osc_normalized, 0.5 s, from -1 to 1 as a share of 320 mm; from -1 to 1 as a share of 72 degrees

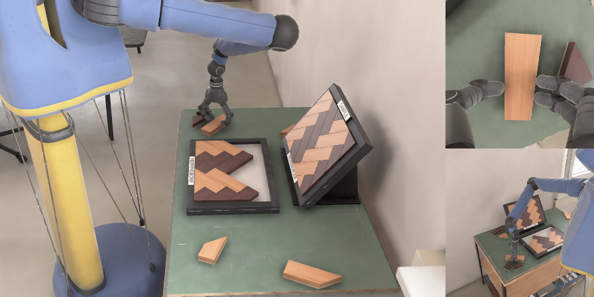R 572 -99 43, 0 1 -100, -29 96 1, 48, tips 0 -36 158, 15 35 160, -15 35 160. Base. Camera -470 -1571 1094, 49 67 -55, 81 -59 0

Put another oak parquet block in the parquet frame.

[0.000, 0.000, -0.018, 0.000, 0.000, 0.000, 0.60, 0.000, 0.013, 0.000, 0.000, -0.016, 0.000, 0.000, -0.016, 0.000, 0.000, 0.000, 0.000]
